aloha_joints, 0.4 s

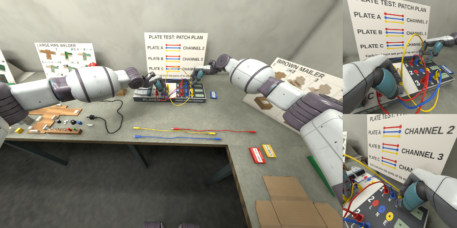R joints 98 34 -73 62 102 -48 5, 933 -117 849, -21 49 -84, 94 35 -3, 0, tips 21 46 153, 24 71 155, 9 56 79. L joints 105 46 -92 96 63 -31 72, 822 63 851, -4 -59 -81, -100 4 2, 0, tips 21 -44 153, 24 -70 155, 9 -56 77. Torso joints 407. Base. Camera 218 3 1354, 63 3 -77, 4 -100 0
[1.830, 0.803, -1.614, 1.680, 1.098, -0.542, 1.252, 0.00, 0.021, -0.044, 0.153, 0.024, -0.070, 0.155, 0.009, -0.056, 0.077, 1.718, 0.588, -1.275, 1.081, 1.780, -0.843, 0.090, 0.00, 0.021, 0.046, 0.153, 0.024, 0.071, 0.155, 0.009, 0.056, 0.079, 0.407, 0.000, 0.000, 0.000]

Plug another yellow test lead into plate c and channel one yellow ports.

[1.835, 0.805, -1.608, 1.689, 1.107, -0.561, 1.251, 0.00, 0.024, -0.068, 0.144, 0.029, -0.046, 0.145, 0.009, -0.056, 0.078, 1.724, 0.592, -1.275, 1.090, 1.772, -0.853, 0.103, 0.00, 0.024, 0.070, 0.144, 0.028, 0.047, 0.145, 0.009, 0.056, 0.079, 0.407, 0.000, 0.000, 0.000]
